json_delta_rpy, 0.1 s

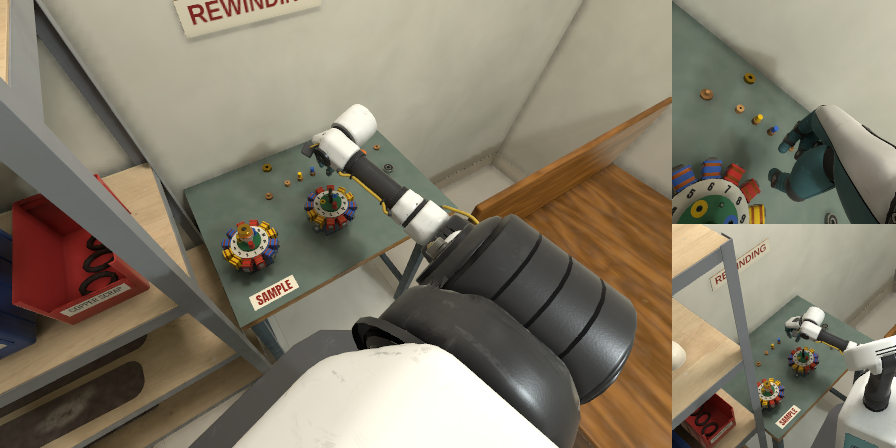R 485 -455 932, 0 0 -100, 97 -23 0, 11, tips 15 28 124, 15 66 126, 6 43 74, -10 40 66, -22 39 59. Base. Head -45 55. Camera 42 -56 1528, 40 -40 -82, -71 -71 0

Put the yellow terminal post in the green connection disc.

{"arm": {"position": {"x": 0.7, "y": 0.7, "z": 0.0}, "grip": 0.11}, "base": {"forward": -2.1, "left": -3.7, "turn_left": 0.4}}
